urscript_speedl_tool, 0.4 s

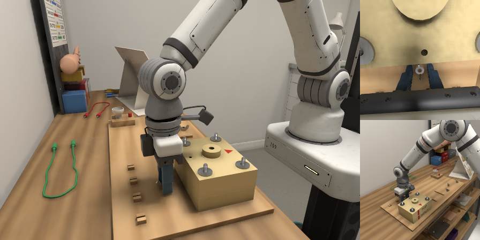R -33 301 420, 0 100 0, 29 0 -96, 29. Camera 328, 0 35 94, 100 0 0

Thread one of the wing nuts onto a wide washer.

speedl(in_tool([-0.001, 0.000, 0.002, 0.00, 0.00, 0.00]), a=5)
rq_move(234)
